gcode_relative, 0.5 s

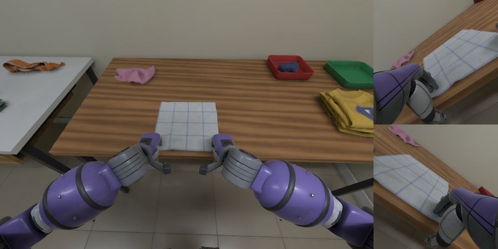R 423 -109 11, 13 0 -99, 99 -2 13, 50, tips 15 14 124, 21 80 126, 5 80 126, -12 80 122. L 428 111 11, 13 -1 -99, -99 2 -13, 50, tips 15 -14 124, 21 -79 126, 4 -80 125, -13 -80 121. Base. Head 0 52. Camera 168 0 507, 62 0 -78, 0 -100 0

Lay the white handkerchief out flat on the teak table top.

T1 G91 G1 X-17.1 Y-0.2 Z-11.1 A-0.6 B-19.0 C0.2 S49.8
T1 M100 (middle) -0.8 -0.3 -1.1
T2 G91 G1 X-17.7 Y-0.1 Z-11.2 A-0.5 B-18.8 C0.4 S49.7
T2 M100 (index) 0.0 -0.5 0.0
